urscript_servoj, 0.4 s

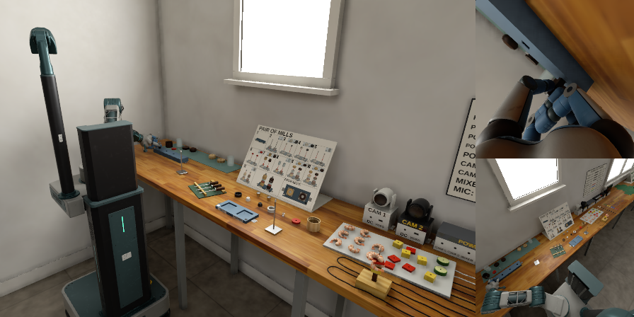R joints 58 -28 49 104 50 -12 -39, 453 -604 909, 4 -88 -47, 100 4 1, 9, tips 0 -13 157, -23 0 98, 0 15 157, 14 0 132. Torso joints 589. Base. Camera -1471 504 1558, 66 -67 -33, -71 -71 2
servoj([1.0065, -0.4873, 0.8499, 1.8192, 0.8681, -0.2073, -0.6857])
rq_move(241)
set_thumb([0.000, -0.013, 0.157])
set_index([-0.023, 0.000, 0.098])
set_middle([0.000, 0.015, 0.157])
set_ring([0.014, 0.000, 0.132])
set_torso([0.589])
set_base([0.000, 0.000, 0.0000])

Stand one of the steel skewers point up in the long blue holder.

servoj([1.0043, -0.4839, 0.8723, 1.8126, 0.8695, -0.2191, -0.6746])
rq_move(255)
set_thumb([0.000, -0.009, 0.156])
set_index([-0.023, 0.000, 0.099])
set_middle([0.000, 0.008, 0.154])
set_ring([0.017, 0.000, 0.130])
set_base([0.000, 0.000, -0.0004])
